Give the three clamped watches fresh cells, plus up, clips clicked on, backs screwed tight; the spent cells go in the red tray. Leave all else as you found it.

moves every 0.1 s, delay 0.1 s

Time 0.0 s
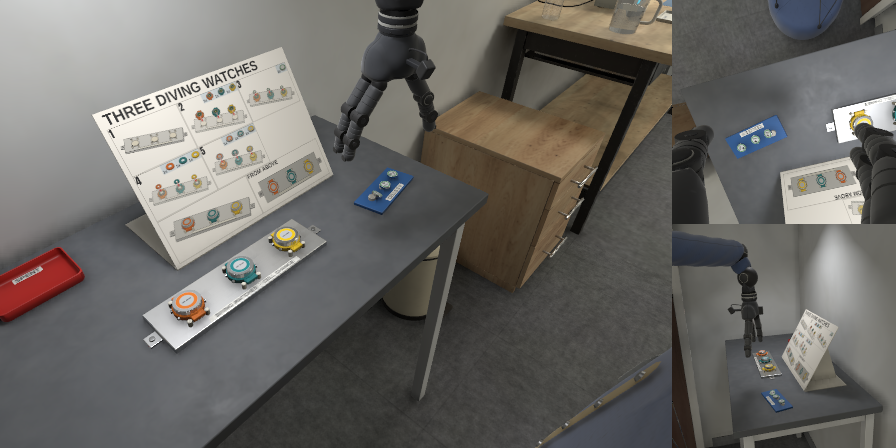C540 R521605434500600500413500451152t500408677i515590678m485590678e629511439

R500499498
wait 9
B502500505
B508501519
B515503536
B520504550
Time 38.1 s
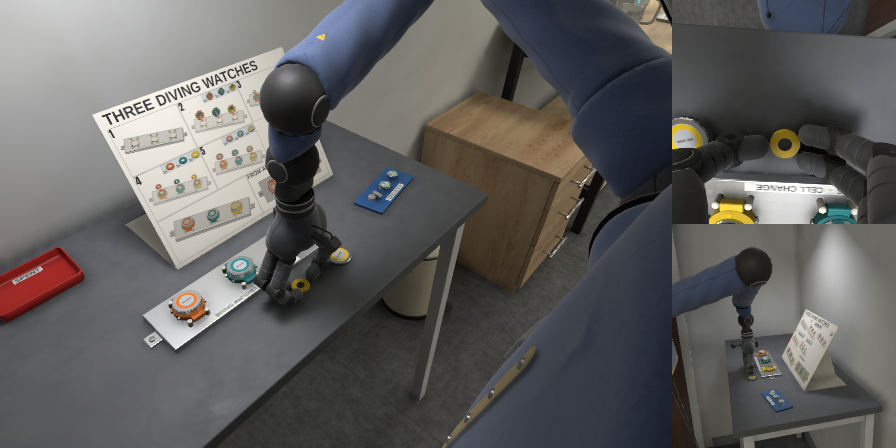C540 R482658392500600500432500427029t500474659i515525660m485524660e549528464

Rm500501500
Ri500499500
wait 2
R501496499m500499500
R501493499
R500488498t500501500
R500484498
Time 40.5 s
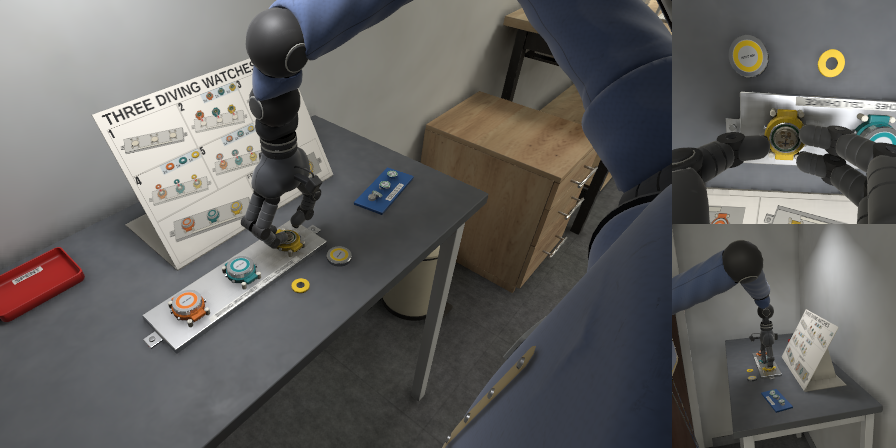C540 R475647416500600500432500427027t500474659i515524660m485524660e563523466

R500506499t500503499i500497499m500497499
R500507499t500501500i500499500m500499500
R500504499t500504499i500497499m500497499
R500502499t500502500i500499500m500499500
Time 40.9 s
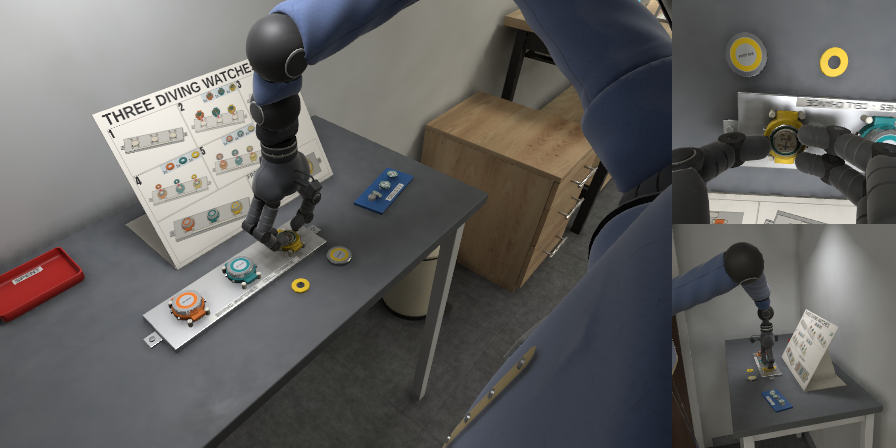C540 R475650416500600500432500427024t500476658i515522660m485522660e562525467

Rt500502499i500498499m500498499
Rt500500501i500499500m500499500
Rt500501499i500498499m500498499
Rt500502499
Rt500504501i500496501m500496501
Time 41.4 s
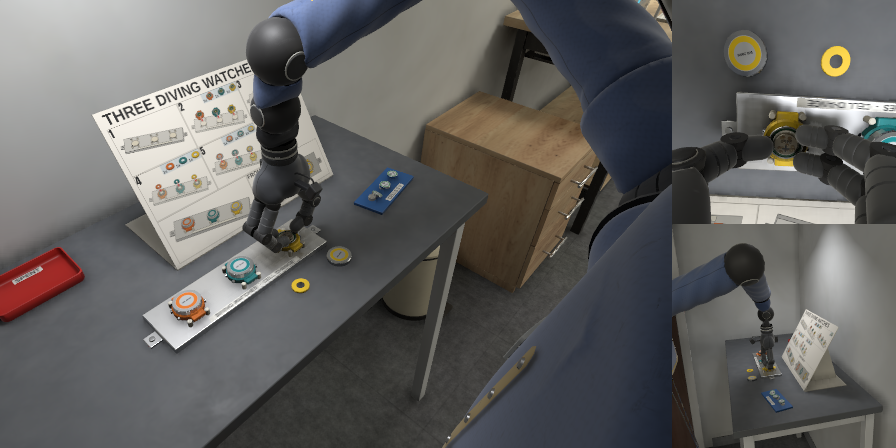C540 R475650416500600500432500427019t500478658i515520659m485520659e562526467

Rt500504501
Ri500496501m500496501
Rt500504500i500495500m500495500
Rt500499500i500499500m500499500
Rt500501499i500498499m500498499
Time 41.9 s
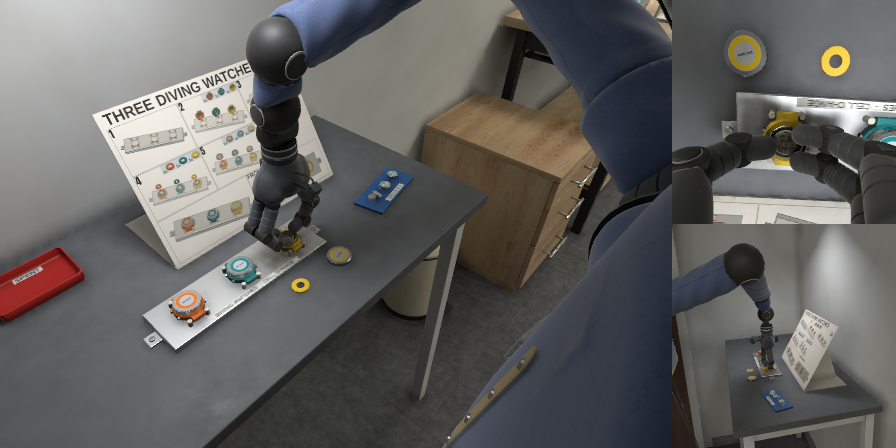C540 R475650416500600500432500427013t500481659i515517660m485517660e562526467

Rt500503497i500497498m500497498
Rt500504497i500497498m500497498
hold
Rt500505498i500496498m500496498
hold
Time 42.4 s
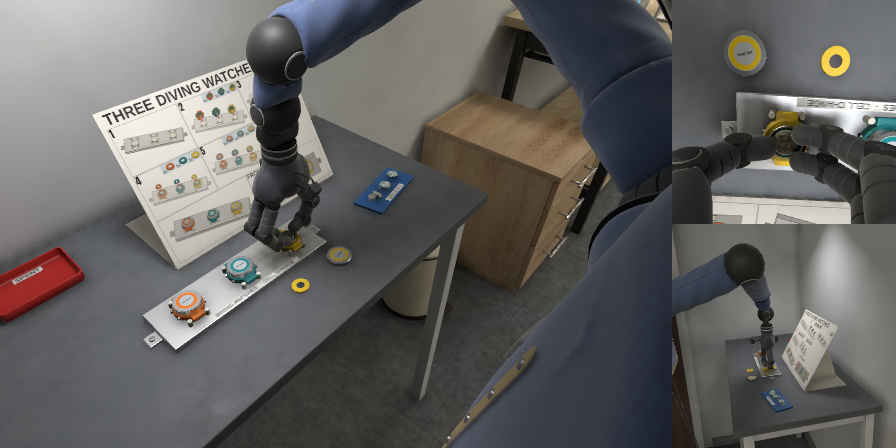C540 R475650416500600500432500427013t500481658i515517660m485517660e562526467

hold
R500496498
R500492498
R499486498
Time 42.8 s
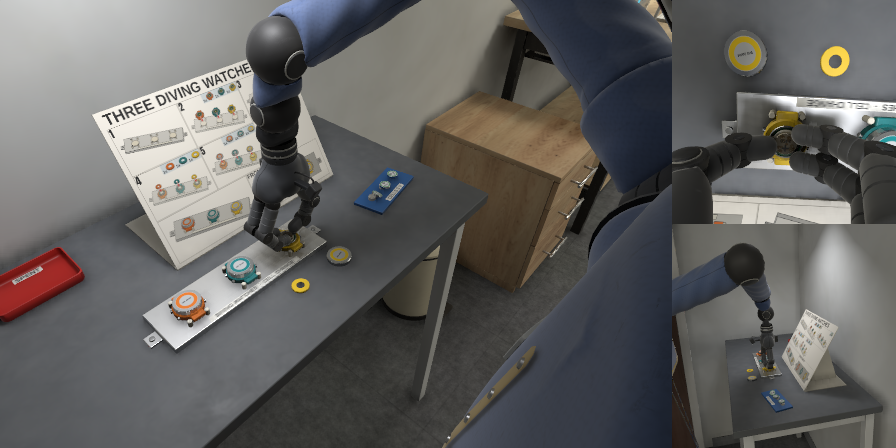C540 R475649416500600500432500427013t500481659i515517660m485517660e563525466

R498481496
R493480492
R487482488e489489493
R480487483e480490491
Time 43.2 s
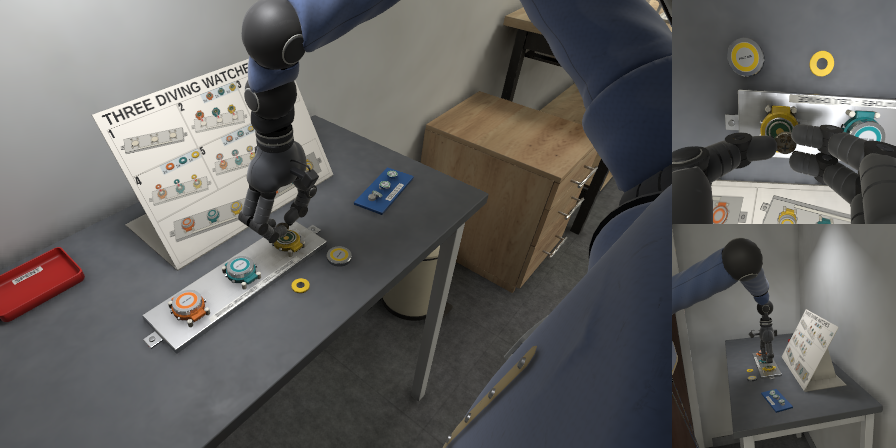C540 R472642414500600500432500427013t500481659i515517660m485517660e561521464

R474492478e471494489
R466497471e460498486
R460498466e453500483
R456498462e449501479
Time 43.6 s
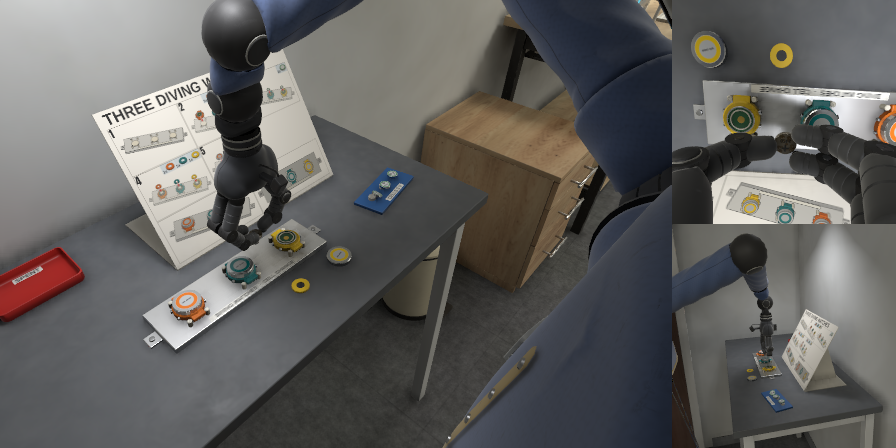C540 R458640403501600500432501427013t500481659i515517660m485517660e543518457

R456499462e451502477
R456499462e452503475
R456498462e454503474
R456498463e455504473
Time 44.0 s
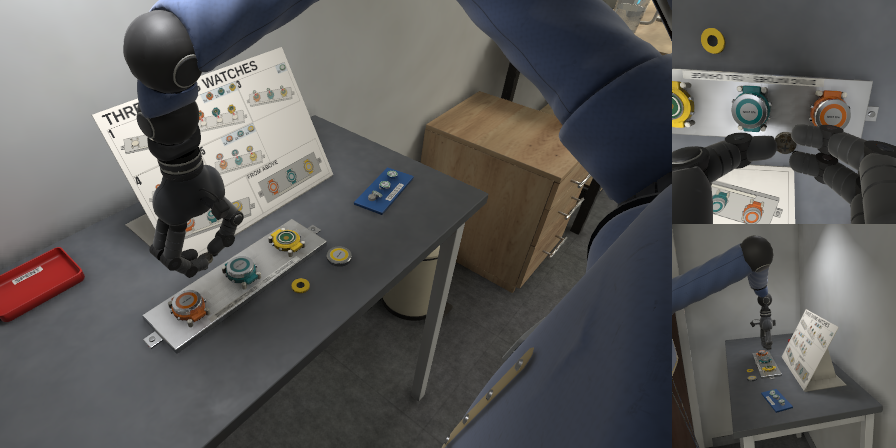C540 R439640387501600500432501427013t500481659i515517660m485517660e522518446

R457499464e457505472
R462500471e465505475
R467499477e472505478
R469498485e477505482
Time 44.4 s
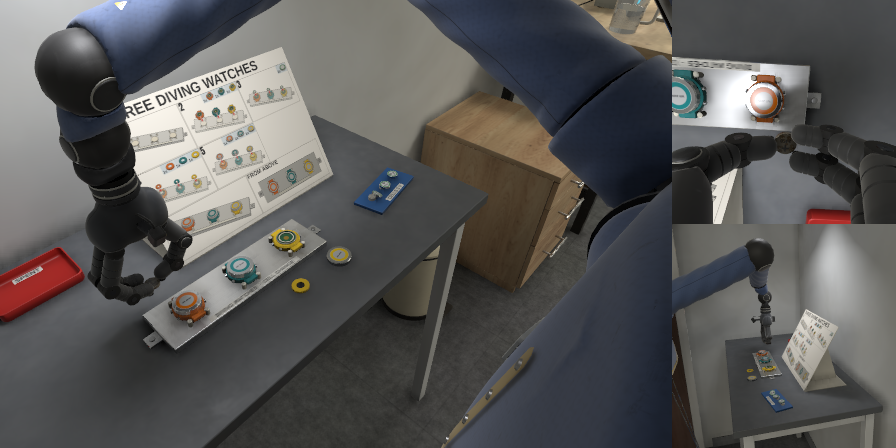C540 R422640375501600500432501427013t500481659i515517660m485517660e506519434

R468498492e479505483
R466499499e481506484
R463500505e481507484
R456499511e479507481
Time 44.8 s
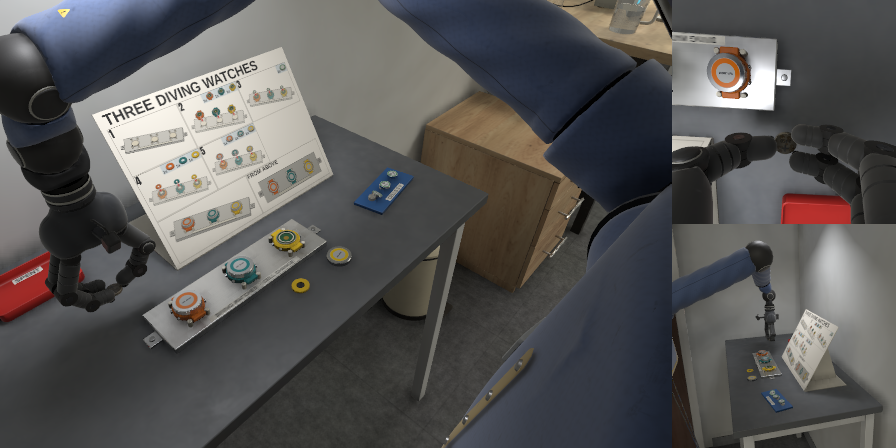C540 R407640374501600500432501427013t500481659i515517660m485517660e497521426

R450499516e476508477
R447499518e473511473
R446499519e471513470
R448499518e470513466
